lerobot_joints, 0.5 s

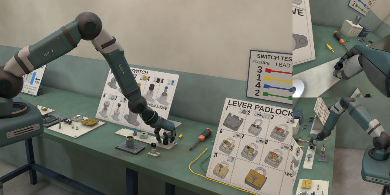R joints 25 53 104 -17 25, 615 -229 25, 20 19 -96, 71 -70 1, 19, tips 15 23 125, 15 71 125, 7 43 74. Torso joints 721. Camera -310 -1100 650, 65 69 -32, 73 -68 -1
{"j1.pos": 25.0, "j2.pos": 52.7, "j3.pos": 104.0, "j4.pos": -17.2, "j5.pos": 24.8, "grip.pos": 20, "thumb_x.pos": 15.2, "thumb_y.pos": 23.0, "thumb_z.pos": 124.7, "index_x.pos": 15.3, "index_y.pos": 70.9, "index_z.pos": 125.2, "middle_x.pos": 6.5, "middle_y.pos": 43.5, "middle_z.pos": 74.1, "t1.pos": 721.4}

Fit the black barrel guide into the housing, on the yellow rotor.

{"j1.pos": 22.3, "j2.pos": 52.3, "j3.pos": 101.3, "j4.pos": -12.7, "j5.pos": -20.7, "grip.pos": 20, "thumb_x.pos": 15.1, "thumb_y.pos": 22.8, "thumb_z.pos": 124.7, "index_x.pos": 15.2, "index_y.pos": 70.3, "index_z.pos": 124.5, "middle_x.pos": 6.5, "middle_y.pos": 43.1, "middle_z.pos": 74.5, "t1.pos": 721.5}
